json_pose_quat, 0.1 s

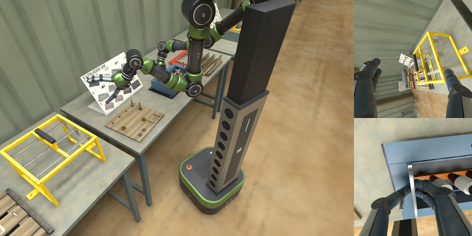R 560 108 952, -4 -9 -99, 34 -94 7, 2, tips 0 -10 145, 12 8 146, -12 9 147. L 261 664 1246, 36 87 -34, -13 -32 -94, 126, tips 0 75 145, 12 -74 147, -12 -74 147. Base. Camera -625 867 1846, 58 -44 -68, -60 -80 1
{"right": {"position": [0.560, 0.108, 0.952], "rotation": [0.042, 0.984, 0.173, -0.028], "gripper": 0.002, "thumb": [0.000, -0.010, 0.145], "index": [0.012, 0.008, 0.146], "middle": [-0.012, 0.009, 0.147]}, "left": {"position": [0.261, 0.664, 1.246], "rotation": [0.563, -0.804, 0.158, -0.112], "gripper": 0.126, "thumb": [0.000, 0.075, 0.145], "index": [0.012, -0.074, 0.147], "middle": [-0.012, -0.074, 0.147]}, "base": [0.000, 0.000, 0.000]}

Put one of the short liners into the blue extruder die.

{"right": {"position": [0.560, 0.109, 0.946], "rotation": [0.045, 0.984, 0.173, -0.026], "gripper": 0.000, "thumb": [0.000, 0.012, 0.134], "index": [0.012, -0.011, 0.136], "middle": [-0.012, -0.014, 0.134]}, "left": {"rotation": [0.564, -0.803, 0.158, -0.112]}}
